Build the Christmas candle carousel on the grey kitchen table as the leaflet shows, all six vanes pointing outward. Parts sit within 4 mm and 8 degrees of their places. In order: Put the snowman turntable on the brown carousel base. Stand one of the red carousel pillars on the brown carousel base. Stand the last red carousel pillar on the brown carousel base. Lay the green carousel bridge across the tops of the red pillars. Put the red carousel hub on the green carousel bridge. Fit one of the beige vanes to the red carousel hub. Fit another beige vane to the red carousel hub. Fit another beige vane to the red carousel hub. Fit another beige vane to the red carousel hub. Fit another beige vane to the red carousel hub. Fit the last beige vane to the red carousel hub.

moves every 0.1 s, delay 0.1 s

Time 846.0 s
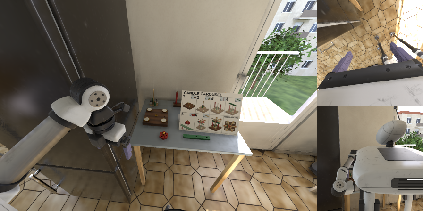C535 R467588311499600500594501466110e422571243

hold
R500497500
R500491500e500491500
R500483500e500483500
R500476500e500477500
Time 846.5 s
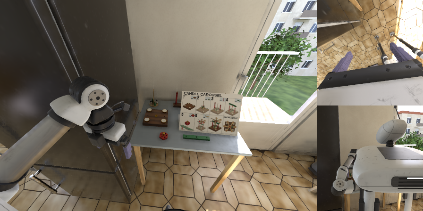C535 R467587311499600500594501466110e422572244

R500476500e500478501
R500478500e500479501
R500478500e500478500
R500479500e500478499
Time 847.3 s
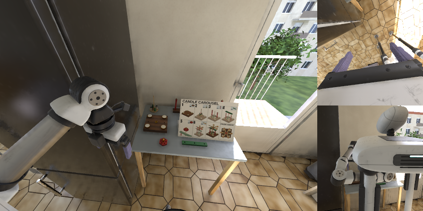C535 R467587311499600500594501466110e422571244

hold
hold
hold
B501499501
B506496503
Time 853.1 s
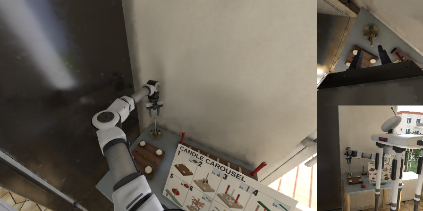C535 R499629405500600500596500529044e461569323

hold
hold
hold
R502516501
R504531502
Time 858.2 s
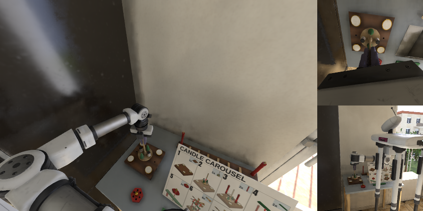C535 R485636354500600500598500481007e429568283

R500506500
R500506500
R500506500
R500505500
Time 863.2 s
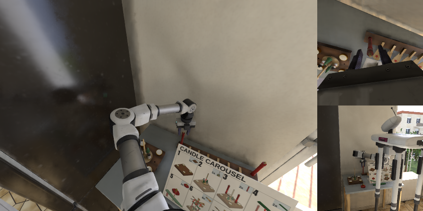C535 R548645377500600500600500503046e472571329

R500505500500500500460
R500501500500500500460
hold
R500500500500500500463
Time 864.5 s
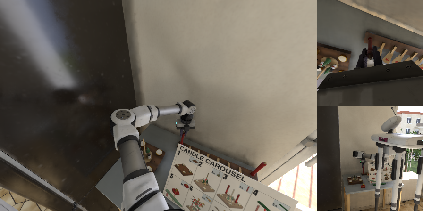C535 R548647377500600499600500503017e472572329

R497484501
R491482502
R480478504500499500500
R469474506500497500500
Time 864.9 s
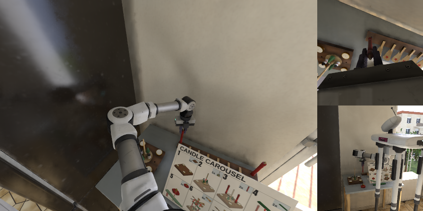C535 R545640378500600500600500503017e471569328

R457472508500493500500
R447472508500490500500
R440476506500488500500
R438480504500487500500
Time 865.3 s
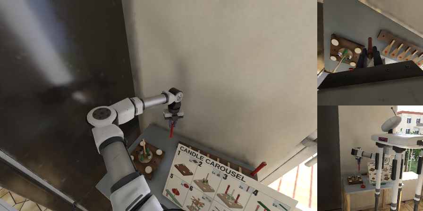C535 R526628381500600500599500514017e460563321

R436485501500486500500
R435489498500486500500
R435496493500486500500
R437503488499486501500
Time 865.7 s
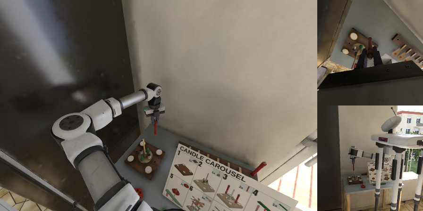C535 R498622381501600500594499535017e446559308

R442512481499487501500
R449520476500489500500
R462525473500493500500
R475527472500496500500
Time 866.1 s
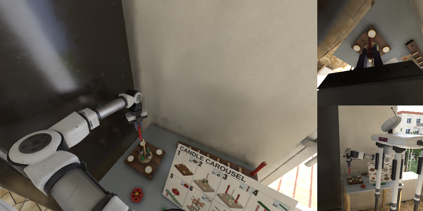C535 R474628372500600500586500551017e435561292

R488525477
R496521483
R499517491
R500515497
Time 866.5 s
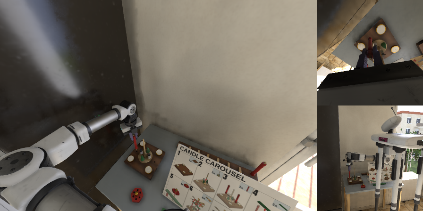C535 R469638363500600500585500553017e429565282

R500509500
hold
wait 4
R500501500
R500503500
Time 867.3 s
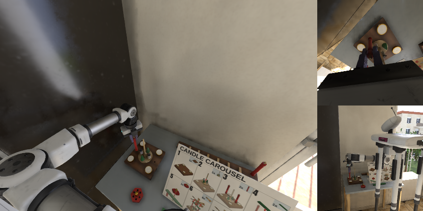C535 R469641363500600500585500553017e429567282

R500505500
R500506500
R500506500
R500506500
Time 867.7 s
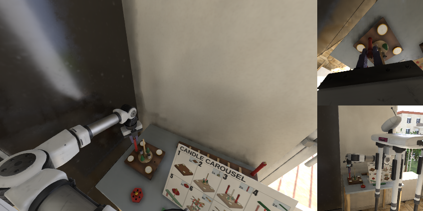C535 R469643363500600500585500553017e429568283

R500506500
R500506500
R501505500
hold
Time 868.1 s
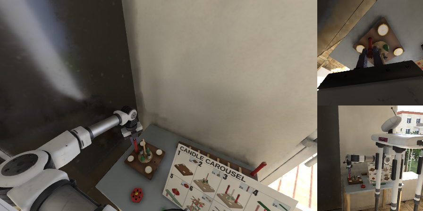C535 R469646363500600500585500553017e429569283

hold
hold
R500501500500500500519
hold
hold
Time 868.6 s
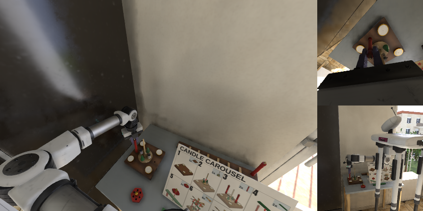C535 R469646363500600500585500552017e429569283

R500501500
hold
hold
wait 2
R500485500
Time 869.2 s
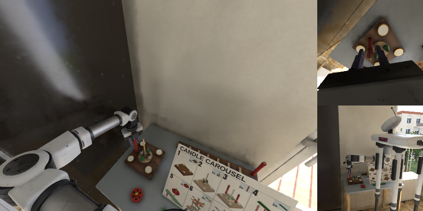C535 R469647363500600500585500552036e429569283

R500471500500500500510
R503465501
R508467502
R522469504
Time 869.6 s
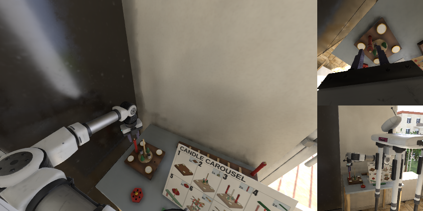C535 R469637363500600500585500553044e429564282

R537470504
R550473502
R558477499
R562481495
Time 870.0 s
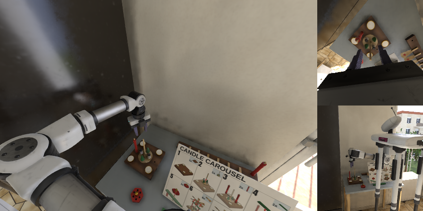C535 R484624364500600500585500553046e434557288

R563485492
R564488489
R564490487
R563493486
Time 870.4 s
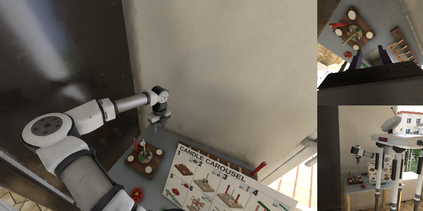C535 R511617361500600500585500553046e443552301

R563495484499500500500e531499532
R563496483e533507534
R563498482e538505533
R563500481
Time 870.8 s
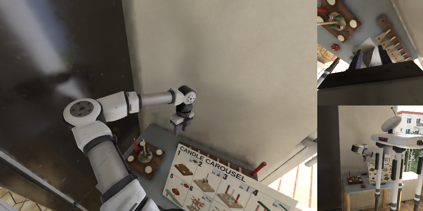C535 R539614354500600500585501553046e457551315

R563502480
R563503480
R563504481
R562506480
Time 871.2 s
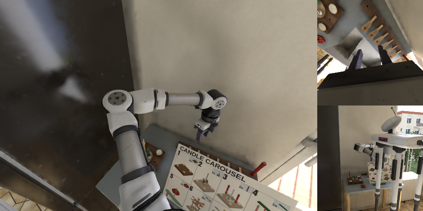C535 R566615345500600500585500553046e477550327

R562507480
R563509481
R563511482
R562513483
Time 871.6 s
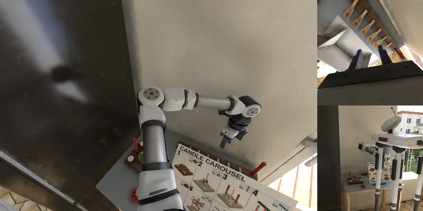C535 R593618337500600500585500553046e503551334

R562514484
R561516485
R559517487
R552517491
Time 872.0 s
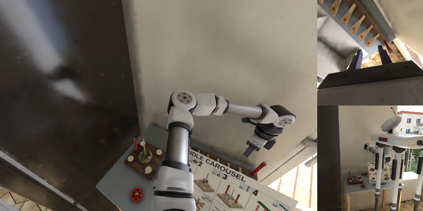C535 R620624329500600499585500553046e530556334

R544517494
R532516497
R522514499
R511514501
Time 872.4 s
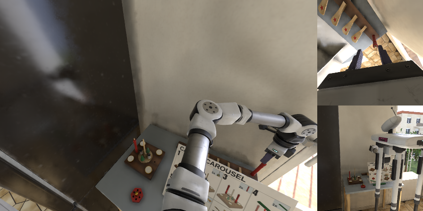C535 R639631326500600499585500553046e549563329

R504513501
R500508501
hold
hold
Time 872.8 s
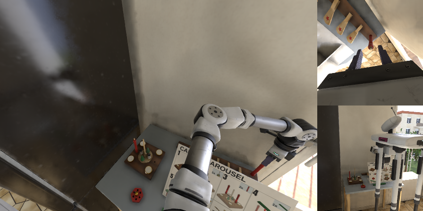C535 R643636326500600500585500553046e552566329

hold
hold
R501513501
R502524501
R502524501
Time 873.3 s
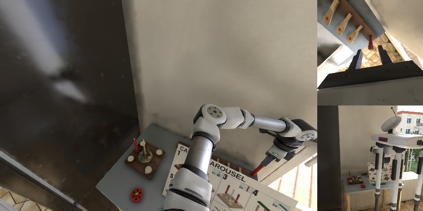C535 R643638326501600500585500553046e552567329

R501516501
R500512500
R500509500500500500460
R500505500500500500460
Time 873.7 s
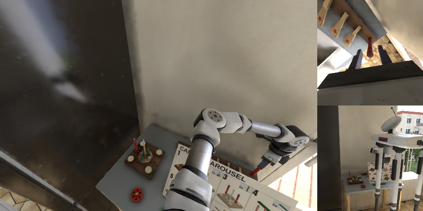C535 R643646326500600500585500553046e553571329

R500502500500500500460
hold
hold
R500500499500500500467
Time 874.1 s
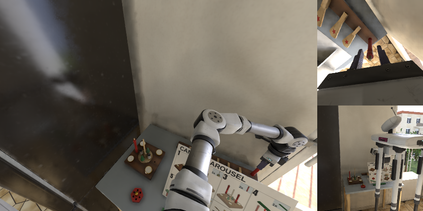C535 R643648326500600500585500553033e553572329

hold
hold
hold
hold
R500494500
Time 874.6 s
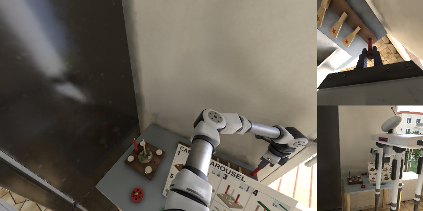C535 R643648326500600500585500553017e553572329

R499487500
R495484501
R489483501
R477481503
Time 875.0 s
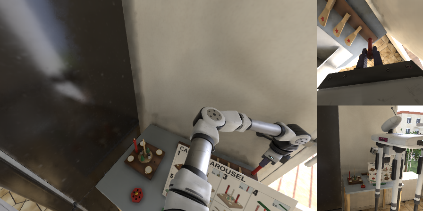C535 R642642326500600500585500553017e552570329

R465478505
R454474508
R446471511
R442472515
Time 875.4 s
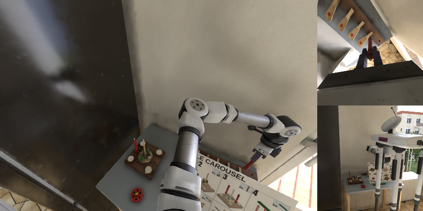C535 R625632329501600500585499553017e538562334

R440474517
R439477518
R439480519
R438483520
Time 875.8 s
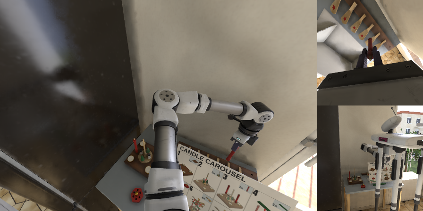C535 R600622336501600500585499553017e512554335

R437486520e441490487
R436490519e442492483
R435493517
R435498515
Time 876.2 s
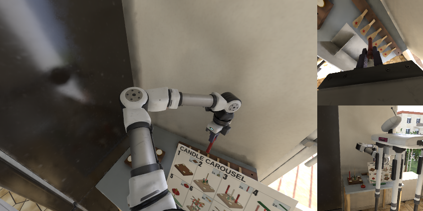C535 R572616345500600500585500553017e486550330

R435502513
R435507511
R435511508
R436516503500500500500
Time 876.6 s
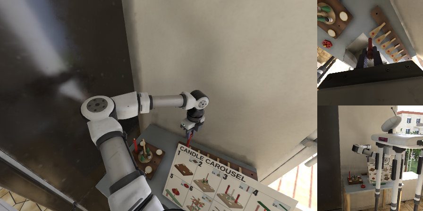C535 R544618350500600500585500553017e462552319

R437519499
R439523495
R442525493
R451525491
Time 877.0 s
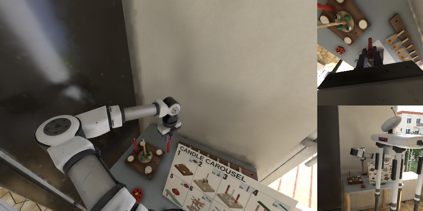C535 R517627350501600500585500553017e443557302

R460524490
R471522491
R481519493
R490516496
